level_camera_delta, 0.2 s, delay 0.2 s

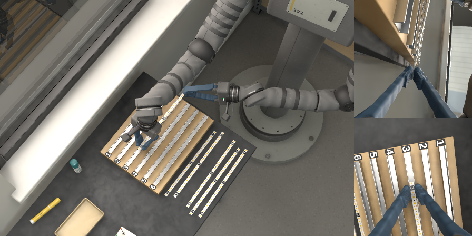R -110 1879 623, -13 98 -17, -81 0 59, 8. L 49 1898 835, -97 18 14, -17 -98 12, 1. Camera 1926, 1 93 36, 100 -1 0

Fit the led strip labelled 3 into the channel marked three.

R499500499500500500492 L501500501500500500522
